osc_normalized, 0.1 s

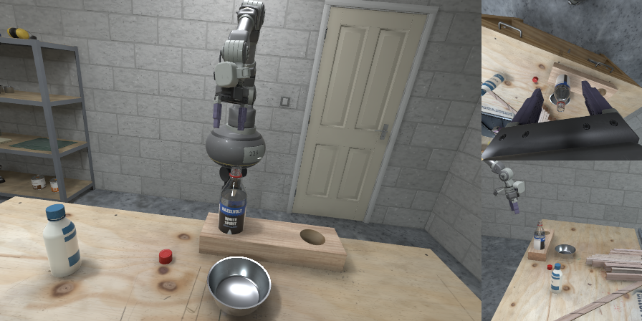R 397 -377 327, 17 -15 -97, 25 96 -11, 75. Camera 986 -848 484, -70 63 -34, 65 76 9

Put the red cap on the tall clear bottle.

[0.025, -0.098, -0.068, -0.035, -0.065, -0.059, -0.47]
